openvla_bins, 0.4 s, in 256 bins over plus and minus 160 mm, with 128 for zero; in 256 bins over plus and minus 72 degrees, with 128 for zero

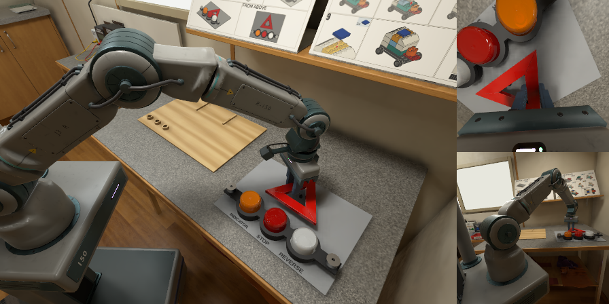R 178 93 657, 4 73 68, -28 -65 71, 24. Base. Camera 1355, -5 -73 -68

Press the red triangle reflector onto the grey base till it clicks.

127 133 133 128 128 128 37 128 128 128
